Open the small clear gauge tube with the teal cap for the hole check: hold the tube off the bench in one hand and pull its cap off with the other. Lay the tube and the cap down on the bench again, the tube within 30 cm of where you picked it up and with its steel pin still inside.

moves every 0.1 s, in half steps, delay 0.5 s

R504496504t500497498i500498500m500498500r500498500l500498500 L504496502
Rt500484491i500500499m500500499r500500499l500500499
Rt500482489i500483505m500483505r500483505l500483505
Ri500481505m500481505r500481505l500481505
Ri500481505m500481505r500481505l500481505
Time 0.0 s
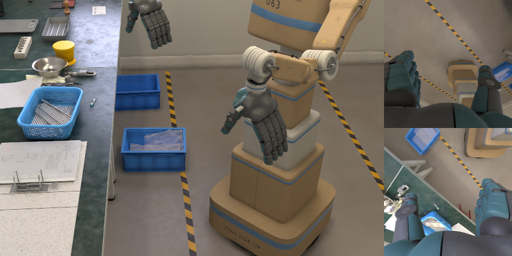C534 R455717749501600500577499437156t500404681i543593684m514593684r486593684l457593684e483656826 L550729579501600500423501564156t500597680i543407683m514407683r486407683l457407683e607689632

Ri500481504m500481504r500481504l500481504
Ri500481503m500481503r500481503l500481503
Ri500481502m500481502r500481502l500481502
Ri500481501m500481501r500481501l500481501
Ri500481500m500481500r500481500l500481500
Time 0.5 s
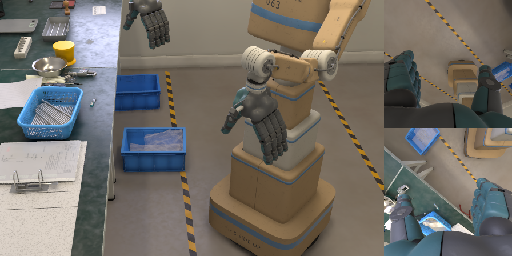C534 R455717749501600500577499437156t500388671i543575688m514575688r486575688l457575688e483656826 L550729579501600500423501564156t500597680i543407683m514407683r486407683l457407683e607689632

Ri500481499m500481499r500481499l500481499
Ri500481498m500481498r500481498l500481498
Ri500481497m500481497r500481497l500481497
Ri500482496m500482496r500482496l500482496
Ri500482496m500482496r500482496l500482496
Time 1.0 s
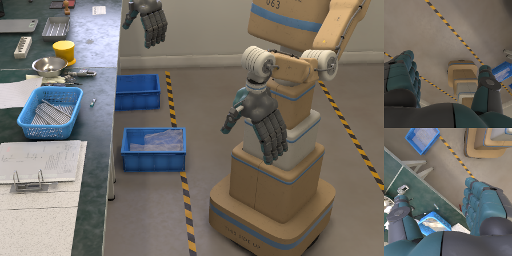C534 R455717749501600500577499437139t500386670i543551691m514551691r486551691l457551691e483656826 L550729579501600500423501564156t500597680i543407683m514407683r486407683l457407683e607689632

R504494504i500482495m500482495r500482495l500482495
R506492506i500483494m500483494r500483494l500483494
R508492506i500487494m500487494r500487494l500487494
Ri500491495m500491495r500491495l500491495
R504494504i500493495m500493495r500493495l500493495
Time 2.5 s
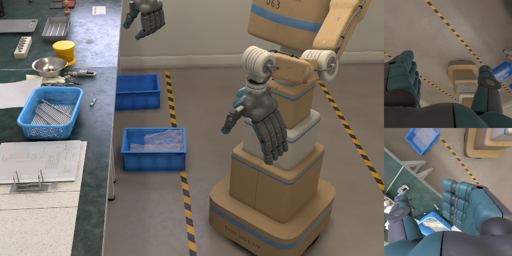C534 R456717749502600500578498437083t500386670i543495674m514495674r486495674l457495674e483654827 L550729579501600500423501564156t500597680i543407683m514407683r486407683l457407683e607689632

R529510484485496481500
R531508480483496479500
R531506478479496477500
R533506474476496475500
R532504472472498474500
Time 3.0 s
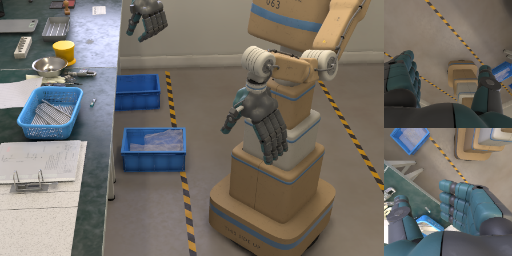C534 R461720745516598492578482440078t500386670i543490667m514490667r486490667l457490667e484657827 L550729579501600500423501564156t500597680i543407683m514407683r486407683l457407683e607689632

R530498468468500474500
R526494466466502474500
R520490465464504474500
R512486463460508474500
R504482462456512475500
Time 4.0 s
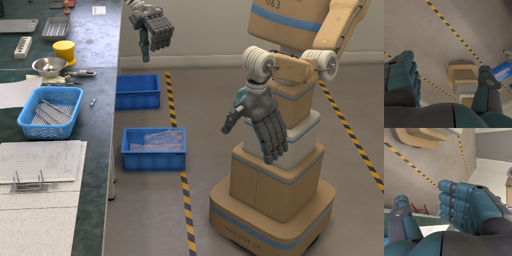C534 R473720728554564446557425467078t500386670i543490666m514490666r486490666l457490666e489671829 L550729579501600500423501564156t500597680i543407683m514407683r486407683l457407683e607689632

R425478490457544485500
R417476491459550482500
R411472489459554478500
R409470487462558472500
R409472485466558466500
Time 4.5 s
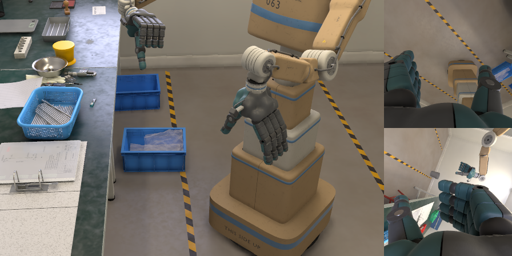C534 R462714719545522413535406494078t500386670i543490666m514490666r486490666l457490666e494681830 L550729579501600500423501564156t500597680i543407683m514407683r486407683l457407683e607689632

R413482485467556458500
R419498489471552448500
R429522492474546441500
R445546491480540435500 L502498502
R465568484484534429500
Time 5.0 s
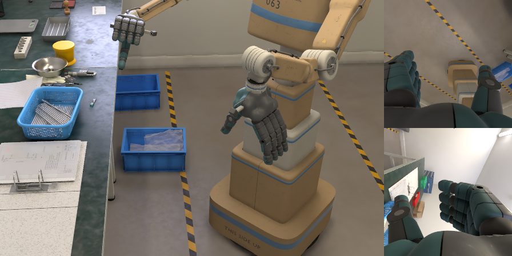C534 R436707716498482402517403517078t500386670i543490666m514490666r486490666l457490666e502693829 L550729579501600500423501564156t500597680i543407683m514407683r486407683l457407683e607689632

R488588473490524426500
R514600459498514432500
R531598446513506445500
R534592440532494466500
R527576446552486493500
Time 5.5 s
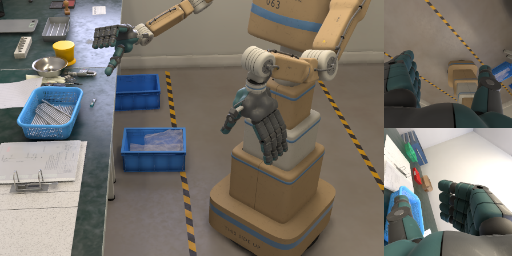C534 R415714713446478419477411539078t500386670i543490666m514490666r486490666l457490666e510707822 L550729579501600500423501564156t500597680i543407683m514407683r486407683l457407683e607689632

R516558459563476514500
R502546472566472524500
R497538482566470528500
R495536488564468530500
R496534492562464530500
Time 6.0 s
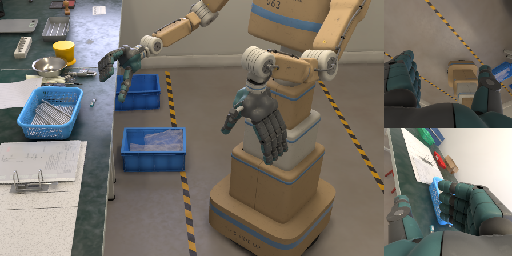C534 R419745699438521424442423526078t500386669i543490666m514490666r486490666l457490666e516719809 L550729579501600500423501564156t500597680i543407683m514407683r486407683l457407683e607689632

R498530496560462528500
R500526500556462525500
R498524504554460525500t500503502
R489522515556454527500t500504503
R479520525556448531500 L498496504
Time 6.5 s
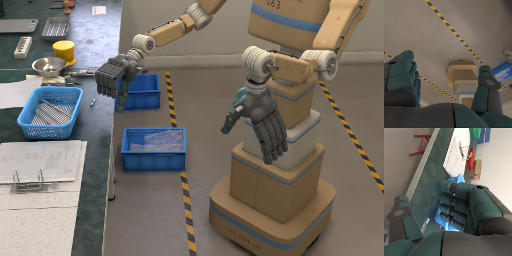C534 R418758694450551430467414461078t500386669i543490666m514490666r486490666l457490666e509717800 L550729579501600500423501564156t500597680i543407683m514407683r486407683l457407683e607689632

R468512536556442535500 L494494506
R494500506498502500500 L494494508
R488492503488512499500
hold
hold
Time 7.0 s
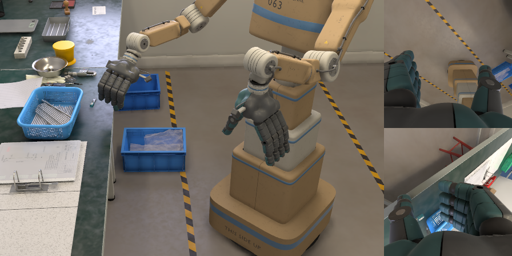C534 R424767691464574443495437422069t500395675i543490666m514490666r486490666l457490666e504716790 L551729578500600500423500564156t500597680i543407683m514407683r486407683l457407683e607689632

R508492494505490510500
R506492494 L516498495
R508486498
R512478503
R512466507
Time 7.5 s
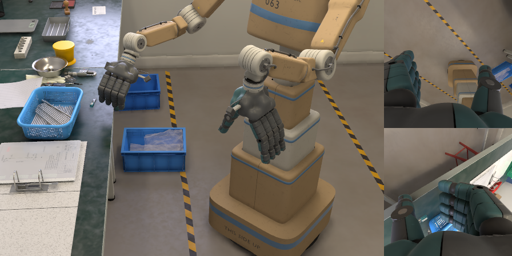C534 R423768692466575443492438422072t500392674i543490666m514490666r486490666l457490666e504716790 L549729580501600500424501564156t500597680i543407683m514407683r486407683l457407683e607689632

R512450505
R512442499502494502500
R508444498506484502500
R504462502512472503500
R500484506518460505500
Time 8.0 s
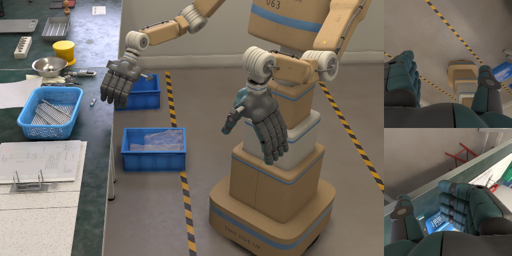C534 R425764692465575443496439421074t500390672i543490666m514490666r486490666l457490666e504716792 L550729579501600500423501564156t500597680i543407683m514407683r486407683l457407683e607689632

R501500512522456507500
R503500514522454507500
R505502522524454507500
R506504526524454507500
R506504528524456507500
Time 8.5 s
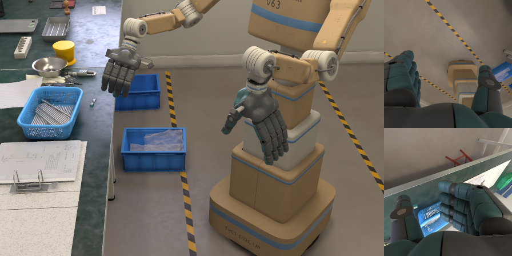C534 R427754693474579444515446417074t500390672i543490666m514490666r486490666l457490666e497711793 L550729579501600500423501564156t500597680i543407683m514407683r486407683l457407683e607689632

R504504530526456506500
R504504532526454504500
R502504532524454505500
R502502532524456505500
R504500530524456505500
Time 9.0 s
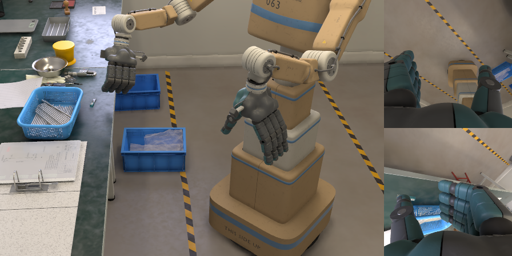C534 R428756698489588454550465421074t500390672i543490666m514490666r486490666l457490666e492706789 L550729579501600500423501564156t500597680i543407683m514407683r486407683l457407683e608689632

R504500526524454505500
R501502524524454505500
R501502516522456507500
R503502510520460507500
R504502506518466505500
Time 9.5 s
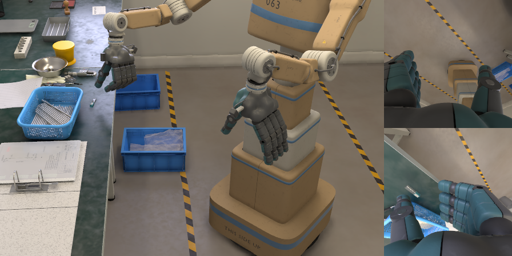C534 R428759707500597474582485444074t500390672i543490666m514490666r486490666l457490666e488703782 L550729579501600500423501564156t500597680i543407683m514407683r486407683l457407683e608689632

R504500502514474505500
R504500500508486504500
hold
hold
hold
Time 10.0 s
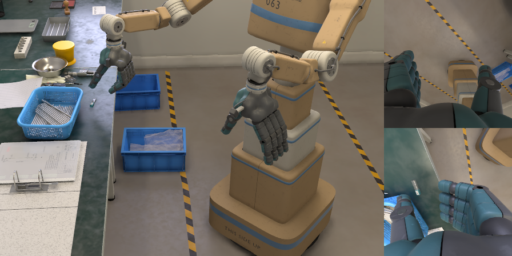C534 R428760712502600495598497480074t500390672i543490666m514490666r486490666l457490666e487702773 L550729579501600500423501564156t500597680i543407683m514407683r486407683l457407683e608689632

hold
hold
R504496498
hold
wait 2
R492512494
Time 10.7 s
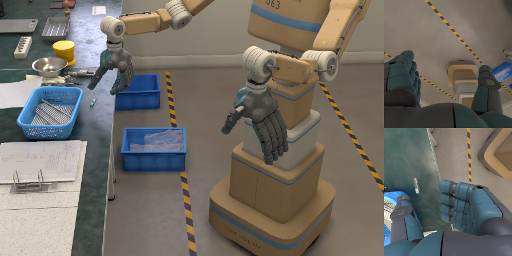C534 R428761712500600500599500489074t500390672i543490666m514490666r486490666l457490666e488703769 L550729579501600500423501564156t500597680i543407683m514407683r486407683l457407683e608690632

R481530491
R478548495
R476554501
R482548505500498502500
R492536504
R500526502
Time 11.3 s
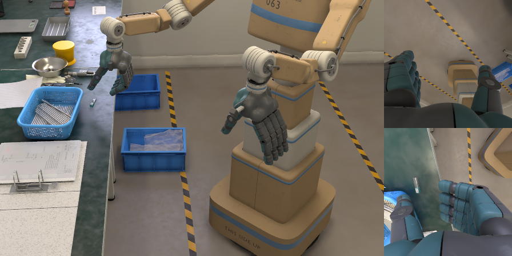C534 R426764710500600500599500489074t500390672i543490666m514490666r486490666l457490666e488702766 L550729579501600500423501564156t500597680i543407683m514407683r486407683l457407683e608689632

R502518502
R502510502
R504506502
R504502502
hold
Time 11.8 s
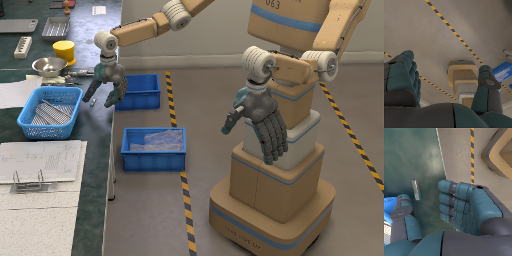C534 R420776710501600500600499490074t500390672i543490666m514490666r486490666l457490666e487700760 L550729579501600500423501564156t500597680i543407683m514407683r486407683l457407683e608690632

hold
R504500502
R504502502
hold
hold
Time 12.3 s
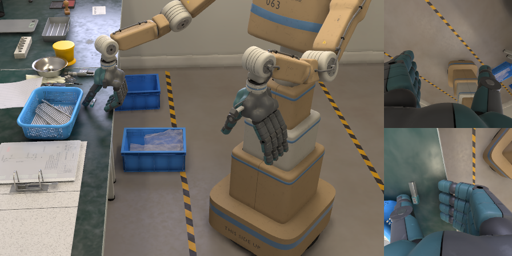C534 R420780710500600500599500490074t500390672i543490666m514490666r486490666l457490666e488700759 L550729579501600500423501564156t500597680i543407683m514407683r486407683l457407683e608690632

R510494501
R514490501
R518490501
R522492501
R524494501
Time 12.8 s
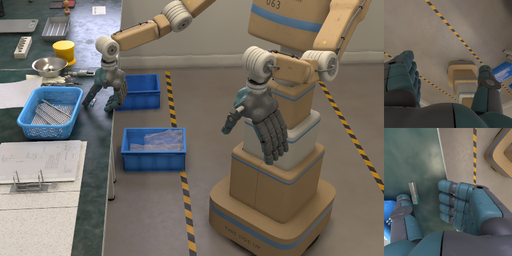C534 R420781710499600500599501490074t500390672i543490666m514490666r486490666l457490666e488701758 L550729579501600500423501564156t500597680i543407683m514407683r486407683l457407683e607689632

R522494499
R520496499
R516496501
R508488502
R502476500
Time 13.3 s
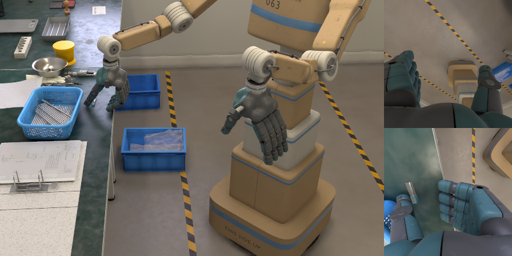C534 R423780710500600500600500490075t500389672i543490666m514490666r486490666l457490666e490704762 L550729579501600500423501564156t500597680i543407683m514407683r486407683l457407683e608690632

R500462500
R504454500
R506468502
hold
hold
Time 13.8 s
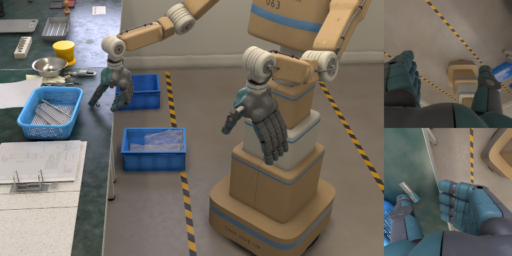C534 R427779710500600500600500490075t500389672i543490666m514490666r486490666l457490666e491705763 L550729579501600500423501564156t500597680i543407683m514407683r486407683l457407683e608689632

hold
Rt500502501
R504494502t500512507
Rt500505502
Rt500513506
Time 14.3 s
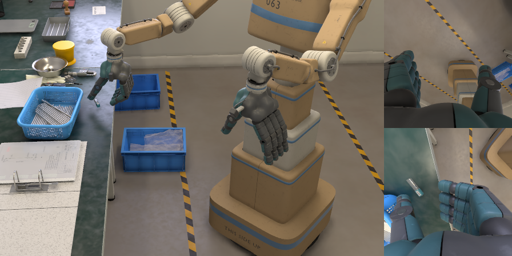C534 R427772710500600500600500490075t500389672i543490666m514490666r486490666l457490666e490705765 L550729579501600500423501564156t500597680i543407683m514407683r486407683l457407683e608689632

Rt500511505
Rt500513505
Rt500513504
Rt500512503
Rt500512502
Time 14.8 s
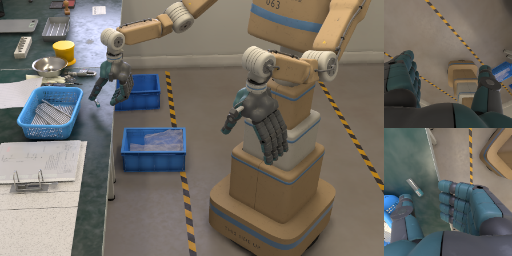C534 R427772710500600500600500490069t500395676i543490666m514490666r486490666l457490666e490704765 L550729579501600500423501564156t500597680i543407683m514407683r486407683l457407683e608689632

Rt500512502
Rt500512501
Rt500512501
R500496500500500502500t500512500 Lt500497500i500503500m500503500r500503500l500503500
R490500501501498514500t500512499 Lt500491500i500509500m500509500r500509500l500509500
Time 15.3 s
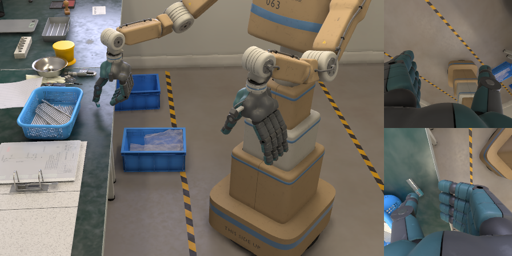C534 R427772710500600500600500490052t500412682i543490666m514490666r486490666l457490666e490704765 L550729579501600500423501564156t500597680i543407683m514407683r486407683l457407683e608690632

R480504501502496528500t500511499 Lt500488500i500512500m500512500r500512500l500512500
R470508504503492544500t500511498 Lt500489500i500511500m500511500r500511500l500511500
R462510504503490554500t500512498 Lt500490500i500511500m500511500r500511500l500511500
R460512504503490552500t500509498 Lt500490500i500511500m500511500r500511500l500511500
R466512502501492546500 Lt500490500i500511500m500511500r500511500l500511500
